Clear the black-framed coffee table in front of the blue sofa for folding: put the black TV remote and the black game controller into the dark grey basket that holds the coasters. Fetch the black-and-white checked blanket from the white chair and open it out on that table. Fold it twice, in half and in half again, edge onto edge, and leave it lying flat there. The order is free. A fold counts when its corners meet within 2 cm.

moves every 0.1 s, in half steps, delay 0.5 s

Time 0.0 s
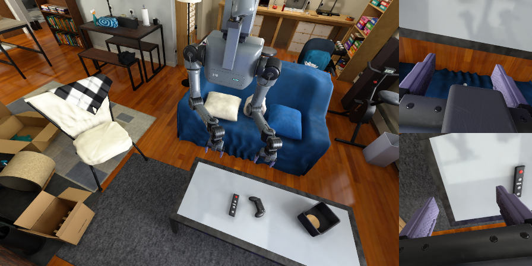C547 R538739422500600500594500466094e505696506 L621744408500600500406500534094e613699497

hold
B504500500
B513501502
B526503503
B538505504
B548506506
B555506507
B560507507
B561507507
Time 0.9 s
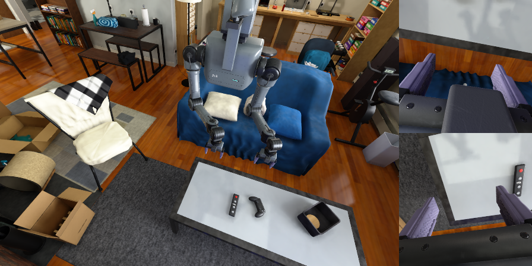C547 R537739414500600500594500467094e504696500 L620744401500600500406500534094e612699492

B559507507
B554506506
B546505506
B536504505
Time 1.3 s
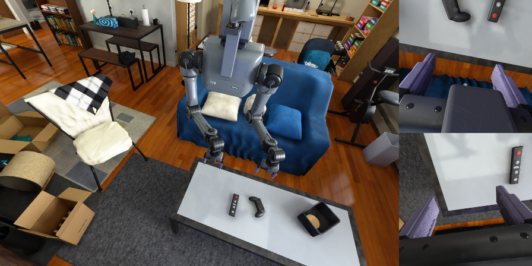C547 R533739393500600500595500468094e499696475 L617744380500600500405500532094e607699470

B525503503
B513502501
hold
hold
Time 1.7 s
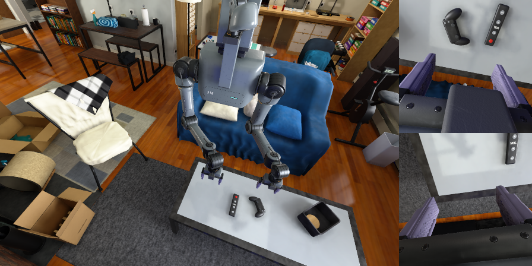C547 R530739368500600500595500470094e494696450 L615744357500600500405500530094e603699447

hold
hold
hold
hold
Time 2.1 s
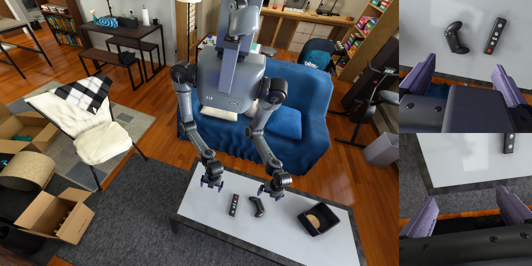C547 R530739361500600500596500471094e493696443 L614744350500600500404500530094e601699440

hold
L497496492498500499500
L495488484495500497500
L491480473493498496500
L487474464491498495500
L481468454488498494500
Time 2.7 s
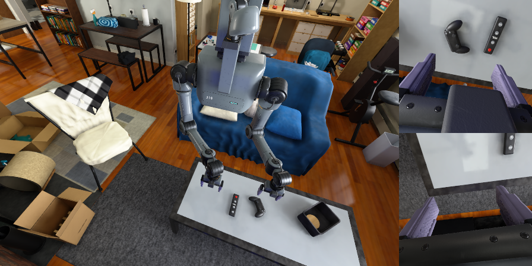C547 R530739361500600500596500471094e493696443 L614744351500600500404500530094e601699440

L476460450484498492500e526500475
L471454447482498491500e529500470
L465450446480496492500e535498466
L460450450480496492500e540494466
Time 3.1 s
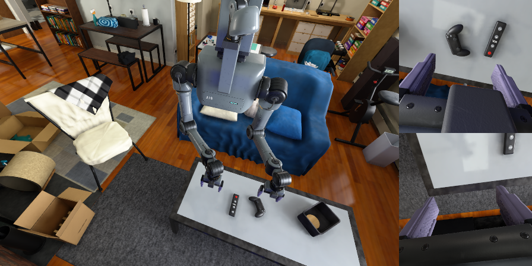C547 R530739361500600500596500471094e493696443 L613741346502600496404504529094e605699437

L458452463480494492500e543492468
L461460480481490493500e547490475
L464472500487488495500e548488482
L469484518489484495500e549486487
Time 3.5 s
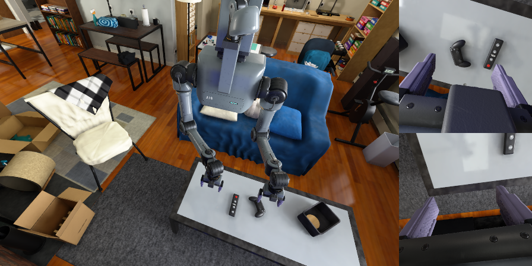C547 R530739361500600500596500471094e493696443 L607731335509598483404513526094e612699431

L473492531489482495500e553484489
L473492531488484494500e555480485
L465486520482490495500e553474471
L450478501473498500500e557468451
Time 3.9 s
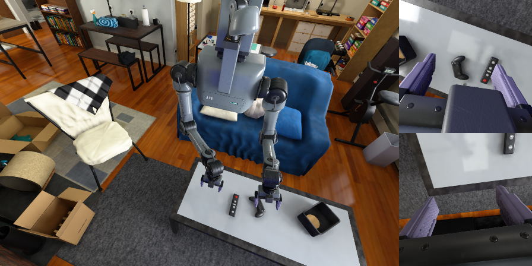C547 R530739361500600500596500471094e493696443 L598722329517594470404523517094e623696424

L438472489466508505500
L439476487467516508500
L453488496473516509500
L472502510479516510500e553434440
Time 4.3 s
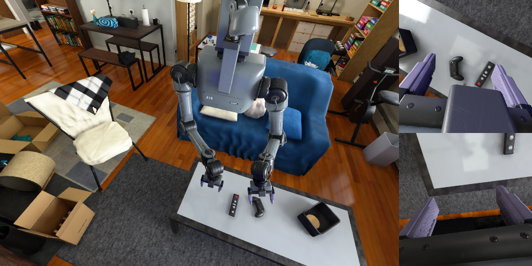C547 R530739361500600500596500471094e493696443 L591719334526589463404529503094e636691420

L490514520486516511500
L504522518494516512500
L513526514503518515500
L520528513511518517500e547414470
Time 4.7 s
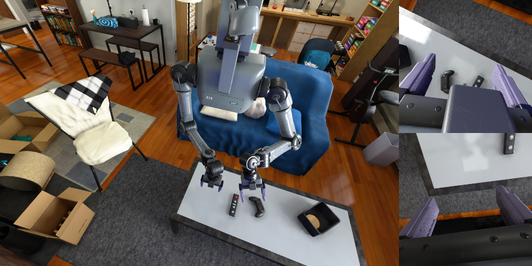C547 R530739361500600500596500471094e493696443 L578714333519577439404526504094e650679403

L532528516519516516500e539408468
L551526519526510511500e538412483
L566528534532502507500e536420496
L577522539533494506500e531424505
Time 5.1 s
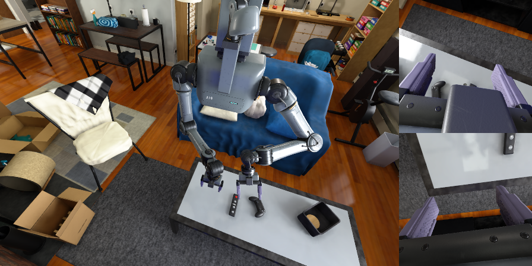C547 R530739361500600500596500471094e493696443 L578717337506574433403520513094e662661392

L583516545534488504500e529430513
L586512551535482502500e528438521
L584506555536478500500e522446523
L577502555534476499500e520452522
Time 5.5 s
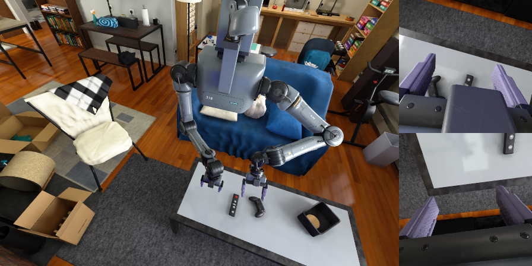C547 R530739361500600500596500471094e493696443 L587724342493584446403507524094e670641388

L567498553530474499500
L558496550525476499500
L549494545523478498500
L541494539519480498500
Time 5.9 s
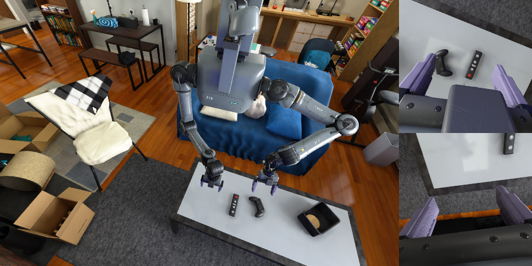C547 R530739361500600500596500471094e493696443 L605727352495595468401499513094e677627392

L529494531514484498500
L519496523512490499500
L511498514506494501500
hold
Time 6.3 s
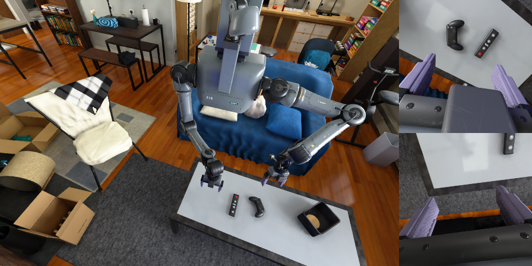C547 R530739361500600500596500471094e493696443 L620726364499599489400498494094e680620398

hold
hold
hold
hold
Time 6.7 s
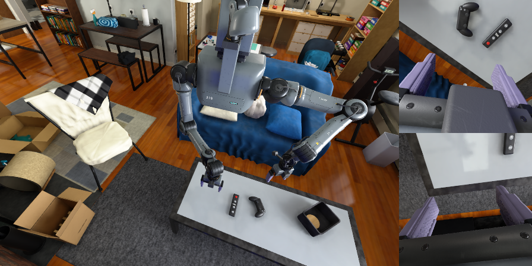C547 R530739361500600500596500471094e493696443 L626725371500600500402500482094e681617401

R497500496497498501500
R491498486495494502500
R483496471488488505500
R474492455480480508500
R462486438474470511500
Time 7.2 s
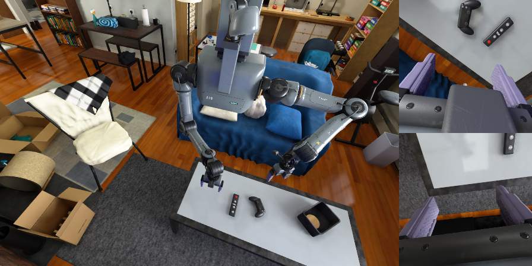C547 R530739361500600500596500471094e493696443 L626725371500600500402500482094e681617401

R453478424469462516500
R446468412463454519500
R440458402459448526500
R437446396459442533500e415474463
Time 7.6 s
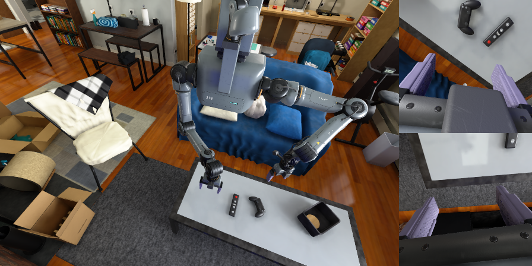C547 R526738355497599491598501480094e489696441 L626725371500600500402500482094e681617401

R434432392456434538500e411466468
R434422396454430546500e402456468
R429410401456428554500e395444468
R431404411458426559500e393434472
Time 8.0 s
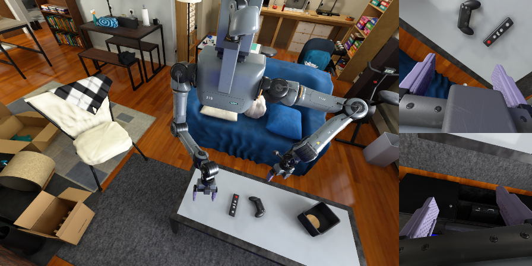C547 R515731336489592462598516512094e474693434 L626725371500600500402500482094e681617401

R431398424459426567500e391424480
R429396441462428570500
R428396456464428574500
R423400474468432576500
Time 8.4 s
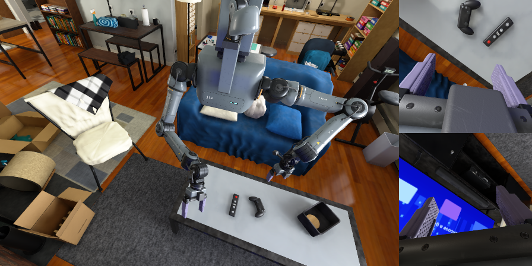C547 R499714313490569429568557546094e453683426 L626725371500600500402500482094e681617401

R420406493468436576500e409398523
R419410508470440572500e417396534
R417416522473446569500e430402545
R416422538475448566500e439406554
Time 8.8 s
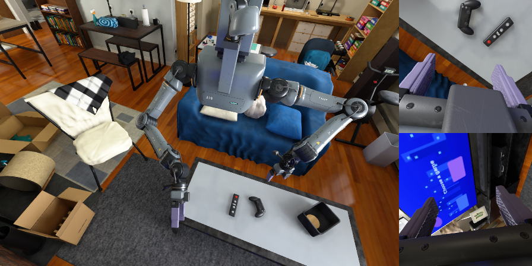C547 R484691299507544410498590544094e430664423 L626725371500600500402500482094e681617401

R416426549477452562500e447412563
R418430559476458555500e459426567
R424438564478460547500e468436571
R430444570481464542500e476446573
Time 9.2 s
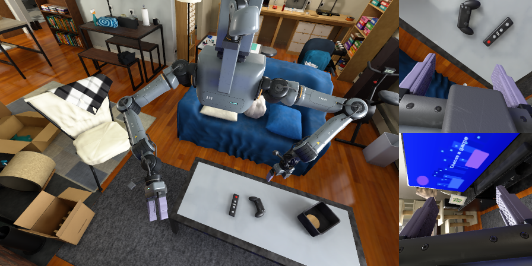C547 R465671300527533409435576508094e412642431 L626725371500600500402500482094e681617401

R438448569482468536500e483458568
R446454569483472529500e488466563
R455460565484476523500e492472559
R464466558485480520500
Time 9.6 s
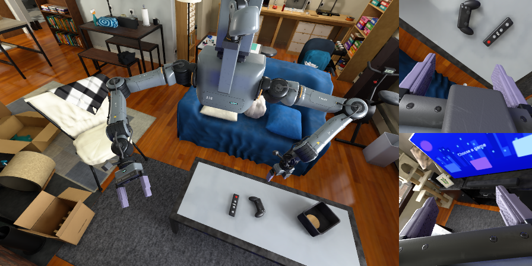C547 R447655313543532416413539471094e402625446 L626725371500600500402500482094e681617401

R471474548488484514500
R480480539490486511500
R486486527492490507500
R492490516
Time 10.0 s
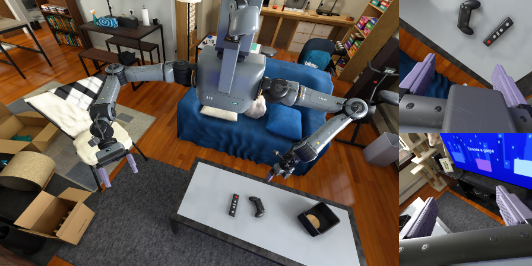C547 R435645328553532421415513448094e399616461 L626725371500600500402500482094e681617401

R497496505499498502500
hold
hold
R500500500
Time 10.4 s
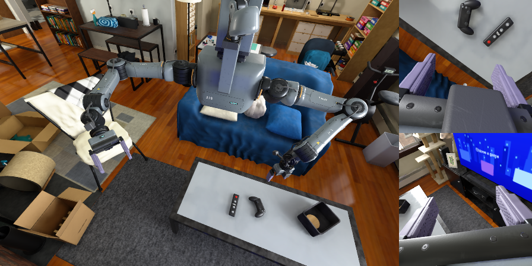C547 R429640337558531425421501439094e399615468 L626725371500600500402500482094e681617401

hold
R500502500 L500502500
R500508500e500504500 L500508500e500512500
R500516500e500514500 L500516500e498518499
R500522500e500524500 L500522500e500524500
R500532500e500530500 L500530500e500532500
R500538500e500538500 L500536500e500540500
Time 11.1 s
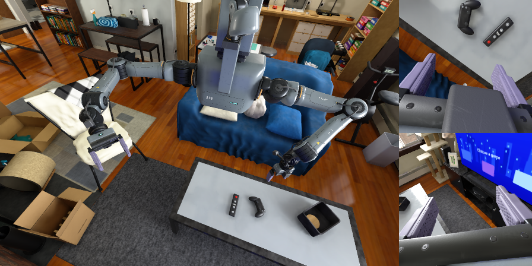C547 R429639338558531425421500438094e399615469 L626725371500600500402500482094e681617401

R500542500e500544500 L500542500e500544500
R500548500e500548500 L502548501e500548500
R500554500e500548500 L500554500e499550497
R500554500e500548500 L500556500e498550495
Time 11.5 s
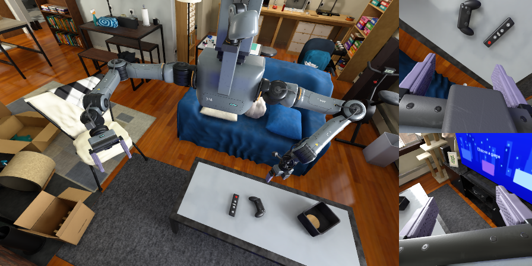C547 R429644338558531425421500439094e399620469 L626729371500600500402500482094e681623401

R500550500e500546500 L499552502e499546497
R500544500e500544500 L500542500e500544500
R500542500e500542500 L501540498e500542500
R500542500e500542500 L502540501e500542500
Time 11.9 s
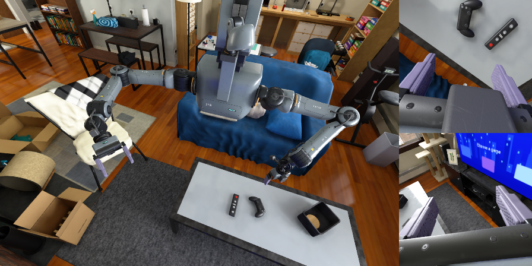C547 R429654338558531425421500439094e399630469 L626740371500600500402500482094e681633401

R500542500e500542500 L501542503e500542500
R500544500e500542500 L500544500e499544497
R500540500e500542500 L500540500e500542500
R500540500e500544500 L500540500e500544500
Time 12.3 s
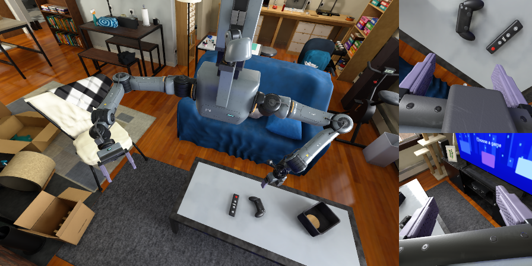C547 R429665338558531425421500439094e399640469 L626751371500600500402500482094e681643401

R500542500e500544500 L500544500e500546500
R500544500e500544500 L500546500e499546497
R500544500e500544500 L500544500e499544497
R500542500e500542500 L500540500e500542500
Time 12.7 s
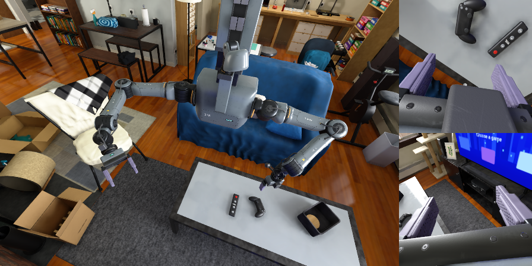C547 R429675338558531425421500439094e399649469 L626761371500600500402500482094e681653401

R500542500e500542500 L500542500e500544500
R500542500e500544500 L500544500e500544500
R500544500e500544500 L500544500e500544500
R500546500e500544500 L500546500e499544497
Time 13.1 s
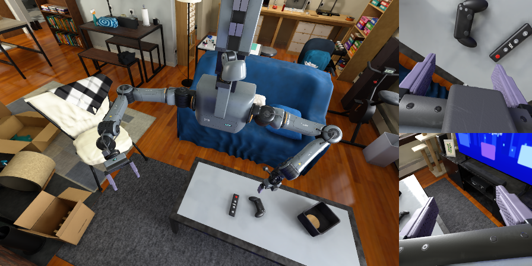C547 R429684338558531425421500439094e399659469 L626770371500600500402500482094e681663401

R500542500e500542500 L500540500e500542500
R500542500e500542500 L500540500e500542500
R500542500e500542500 L500542500e500542500
R500542500e500542500 L500542500e498542499
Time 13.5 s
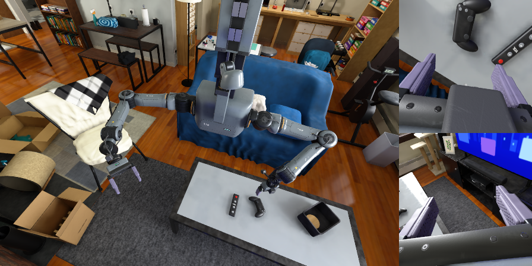C547 R429696338558531425421500439094e399669469 L626781371500600500402500482094e681673401

R500540500e500542500 L500542500e500542500
R500542500e500542500 L500542500e500544500
R500542500e499544502 L500542500e500544500
R500542500e500544500 L500542500e500544500
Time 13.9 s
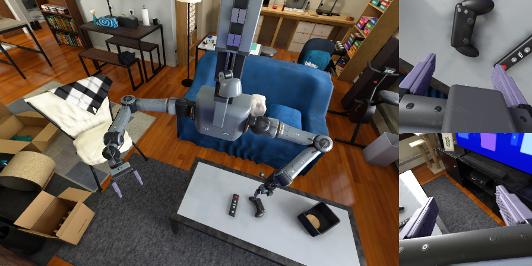C547 R429704338558531425421500439094e399679469 L626790371500600500402500482094e681682401

R500542500e499544502 L502542501e500544500
R500538500e499544502 L500536500e501542503
R500530500e499538502 L500530500e501538503
R500522500e499528502 L500524500e498526499
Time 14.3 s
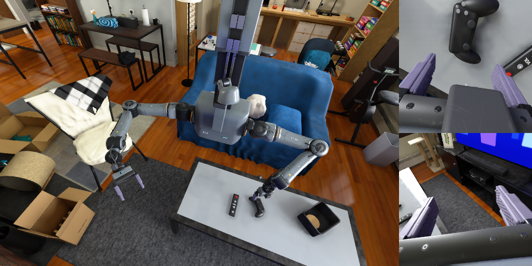C547 R429713338558531425421500439094e399688469 L626799371500600500402500482094e681692401

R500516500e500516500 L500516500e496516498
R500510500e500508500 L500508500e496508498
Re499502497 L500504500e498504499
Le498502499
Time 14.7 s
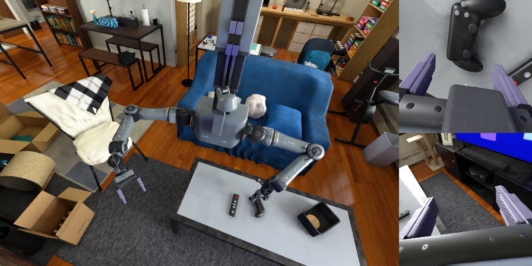C547 R429722338558531425421500439094e399698469 L626808371500600500402500482094e682701401

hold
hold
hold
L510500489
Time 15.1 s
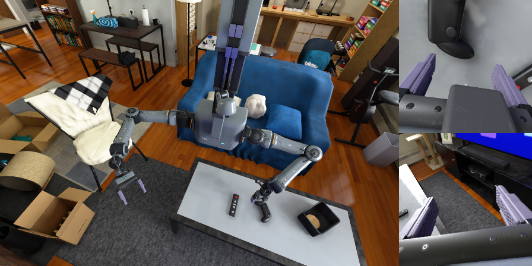C547 R429725338558531425421500439094e399700469 L626810371500600500402500482094e682703401

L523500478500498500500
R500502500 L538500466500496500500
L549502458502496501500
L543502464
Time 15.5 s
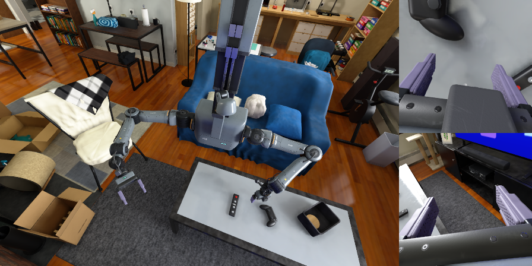C547 R429725338558531425421500439094e399700469 L626811371500600500402500482094e682703401

L529500474501498498500
L513500489
hold
hold
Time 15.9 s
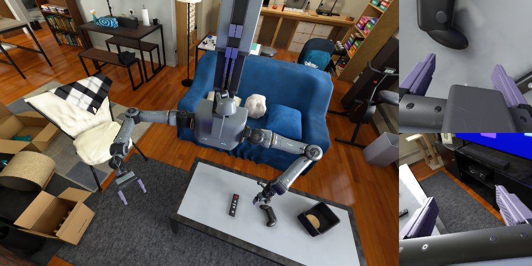C547 R429725338558531425421500439094e399700469 L634811364500600500402500480094e682701403

L500500500
hold
L503502495498500504500
L508502488498502508500
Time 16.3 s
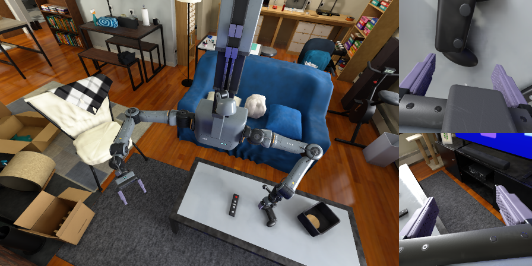C547 R429725338558531425421500439094e399700469 L638811360500600501402500479094e682701403

L517502480499504515500
L527504465496506525500
L530508459494506529500
L527512465493506526500
L517518475495504518500
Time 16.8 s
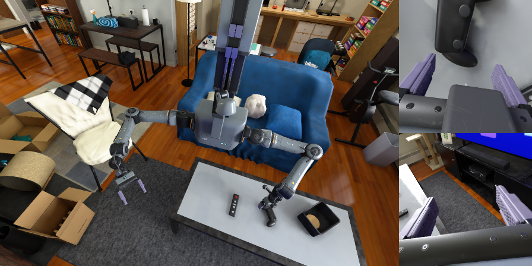C547 R429725338558531425421500439094e399700469 L638811360498600500402498479094e682700404

L506524488497502510500
L494524495
L486518497501500498500
L484514496502500492500
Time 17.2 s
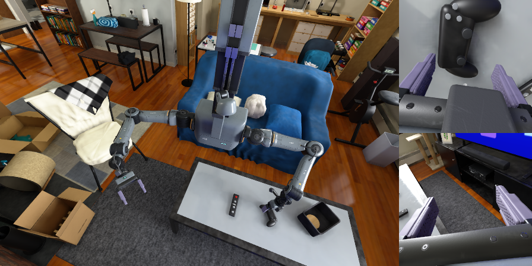C547 R429725338558531425421500439094e399700469 L644812352480598498403480484094e683698406

L487516498503500481500
L493520501504500475500
L497526501503500472500
L500524500504500475500
